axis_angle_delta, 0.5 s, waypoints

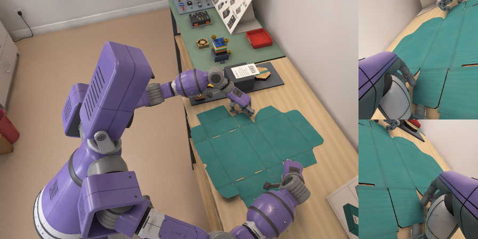R 668 -195 860, 12 13 -98, 63 76 17, 21, tips 16 22 106, 17 73 108, 6 43 74, -10 40 66. L 666 145 860, 11 -13 -99, -64 75 -17, 22, tips 16 -21 106, 17 -73 107, 6 -44 74, -10 -40 66. Base. Camera 200 -595 1898, 15 62 -77, 93 -34 -10

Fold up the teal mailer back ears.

right position: 0.0 0.5 0.4; rotation: 0.91 0.38 0.15 0.1; gripper: 2.2; thumb: 0.1 -0.1 0.0; index: 0.0 0.0 0.0; middle: 0.0 0.0 0.0; ring: 0.0 0.1 0.0
left position: 0.1 -0.6 0.5; rotation: -0.81 -0.58 -0.12 0.2; gripper: 2.2; thumb: 0.1 0.0 0.0; index: -0.1 0.0 0.0; middle: 0.0 0.0 0.0; ring: 0.0 0.0 0.0
base: 0.0 0.0 0.0
